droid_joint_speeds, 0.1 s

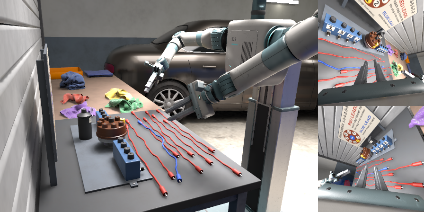R joints 78 89 -110 132 0 0 -42, 494 -288 172, 63 68 -39, 0 -50 -87, 22. L joints 112 54 -144 130 -15 -17 -7, 558 146 165, 49 -68 -55, 3 -62 79, 22. Torso joints 739. Base. Camera 964 982 471, -38 -88 -28, -92 39 2

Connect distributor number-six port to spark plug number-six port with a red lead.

[0.64, -0.02, -0.68, 0.05, -0.18, -0.14, 0.41, 0.83, 0.07, -0.11, -0.03, 0.09, 0.62, -0.13, -0.23, 0.83, -0.003, 0.000, 0.000, 0.00]
